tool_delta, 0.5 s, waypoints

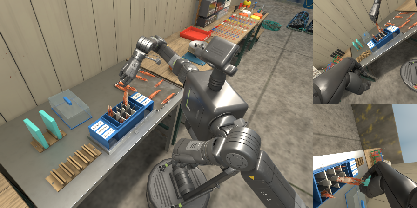R -119 594 782, -46 88 7, -15 0 -99, 5, tips 16 32 124, 16 59 125, 6 44 67, -10 42 59, -22 41 54. L 126 516 294, 0 100 0, 83 0 -56, 9, tips 15 -30 124, 16 -65 126, 6 -43 74, -10 -40 66, -21 -40 59. Base. Camera 1753, 5 68 73, 100 -7 0

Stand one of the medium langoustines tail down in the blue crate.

R510501522500500500495t500506499i501495498m500500500r500500501l500500500 L500500500500500501501t500500500i501500500m500500500r500499499l500500499 B500500500
